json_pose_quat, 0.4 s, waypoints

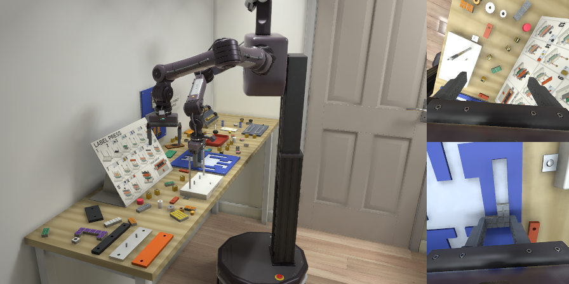R 360 106 26, 0 0 -100, 34 94 0, 41. L 474 375 232, 0 0 -100, 100 0 0, 110. Base. Camera 224 1854 766, 3 -94 -34, -100 -3 1
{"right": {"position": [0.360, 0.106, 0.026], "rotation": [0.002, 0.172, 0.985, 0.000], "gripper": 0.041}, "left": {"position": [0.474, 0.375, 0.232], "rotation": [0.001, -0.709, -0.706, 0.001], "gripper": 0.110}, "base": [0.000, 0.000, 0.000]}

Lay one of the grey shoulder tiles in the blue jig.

{"right": {"position": [0.360, 0.106, 0.027], "rotation": [0.002, 0.175, 0.984, 0.001], "gripper": 0.056}, "left": {"position": [0.474, 0.375, 0.231], "rotation": [0.001, -0.709, -0.705, 0.000]}}
